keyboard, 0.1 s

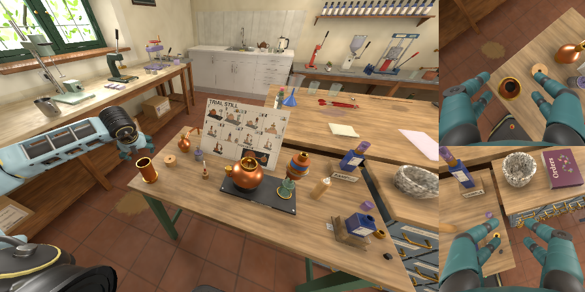R 626 360 150, 33 82 46, 81 0 -58, 39, tips 19 -28 131, 19 28 131, -19 28 131, -19 -28 131. L -325 404 435, -24 87 44, 88 0 48, 69, tips 19 43 131, 19 -43 131, -19 -42 131, -19 43 131. Base. Head 16 41. Camera 588, 0 66 75, 100 0 0

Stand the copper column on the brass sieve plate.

-
